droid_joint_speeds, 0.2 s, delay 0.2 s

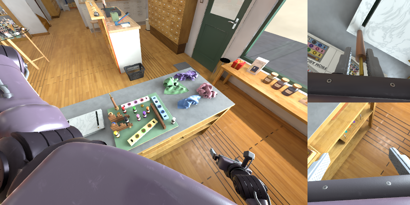R joints -45 19 7 136 -14 -49 28, 370 -259 193, 64 0 -77, 1 -100 0, 110. L joints -55 116 -69 78 40 23 -166, 77 712 176, 0 0 -100, 96 -27 0, 26. Torso joints 888. Base. Camera 120 34 791, 56 25 -79, 41 -91 0

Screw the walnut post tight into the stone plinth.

[0.00, 0.00, 0.00, 0.00, 0.00, 0.00, 0.00, 0.00, 0.57, -0.06, -0.16, 0.08, -0.42, 0.16, 1.70, 0.76, 0.000, 0.000, 0.000, 0.00]
